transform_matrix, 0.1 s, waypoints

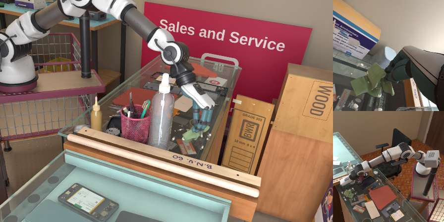R 935 396 957, 12 -10 -99, 87 49 5, 0, tips 14 41 126, 23 50 126, 4 50 127, -13 47 121. Camera 1604 -86 1441, -77 42 -48, 43 90 10
matrix: -0.474 0.873 0.116 0.935 0.869 0.485 -0.101 0.396 -0.144 0.053 -0.988 0.957; gripper: 0.000; thumb: 0.014 0.041 0.126; index: 0.023 0.050 0.126; middle: 0.004 0.050 0.127; ring: -0.013 0.047 0.121

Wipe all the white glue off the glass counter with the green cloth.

matrix: -0.475 0.872 0.122 0.939 0.866 0.487 -0.109 0.405 -0.155 0.054 -0.986 0.997; thumb: 0.016 0.056 0.122; index: 0.021 0.042 0.122; middle: 0.005 0.044 0.124
